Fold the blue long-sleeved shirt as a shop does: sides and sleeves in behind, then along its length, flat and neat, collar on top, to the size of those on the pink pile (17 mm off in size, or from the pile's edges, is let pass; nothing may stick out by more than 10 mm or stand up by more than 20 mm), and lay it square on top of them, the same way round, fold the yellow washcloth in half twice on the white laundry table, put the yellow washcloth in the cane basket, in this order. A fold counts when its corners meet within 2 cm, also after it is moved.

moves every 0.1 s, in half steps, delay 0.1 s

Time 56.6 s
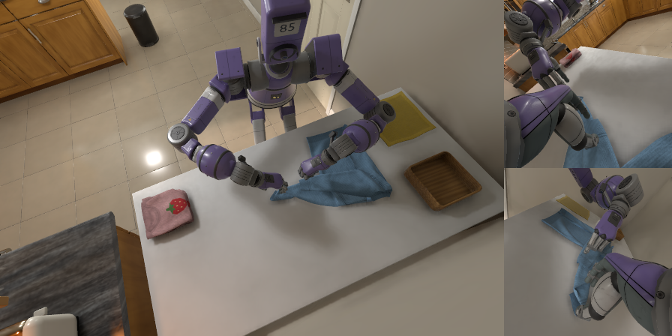C562 R497737355500600501599500513047t515516624i521578626m504578626r488578622e412691389 L535741371500600500598500522023t515479624i515426625m506457574r490460566e610713421

Rt500489501i498513501m500479487r500486494
Rt500479500i496520500m501471471r501466476
Rt500476498i495521498m502472458r502464457
Ri496515497m502486464r500477455
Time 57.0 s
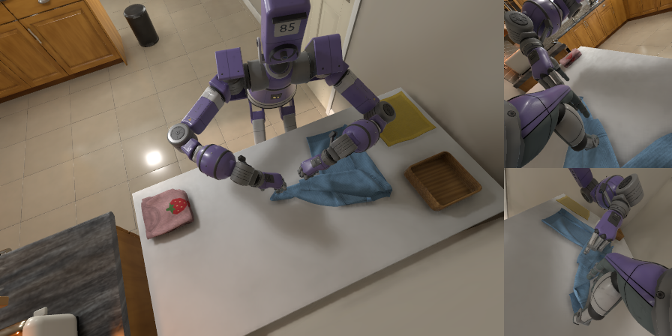C562 R497737355500600501599500513062t515497625i517598626m505548597r489546598e412691389 L535741371500600500598500522024t515480624i515426625m506457574r490460566e610713421

Rt500491498m501496479r501495469
Rm500499492r501500487
Rm500500497r501501495
Rt500501500i500499500
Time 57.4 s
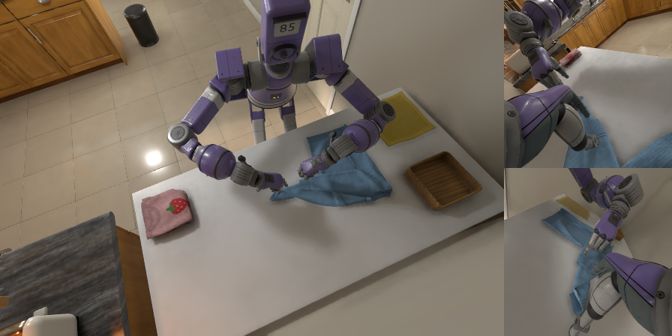C562 R497737355500600501599500513072t515488623i515605624m506543575r490540567e412691389 L535741371500600500598500522024t515480624i515426625m506457574r490460566e610713421

R502500499499496498500 L500502500
R502500499499490498500t500502501i500498501 L500504500
R502502499500486500500t500502501i500498501 L500506500
R503502498500486500500t500504501i500496501 L499506498
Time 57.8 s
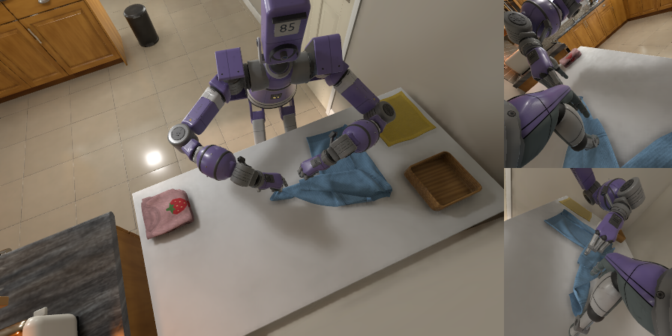C562 R497737355500600500598500520069t515490624i515604624m506544575r490540566e413691388 L535741371500600500598500522024t515480624i515426625m506457574r490460566e610713422

R502504496500484500500 L499506498500498500500
R502504496500482500500t500504501i500497501 L498506501
R502506496498482501500t500504501i500495501m500500499 L498506501
R502506496498482501500t500513503i500485503m500500497r500500497 L500506500
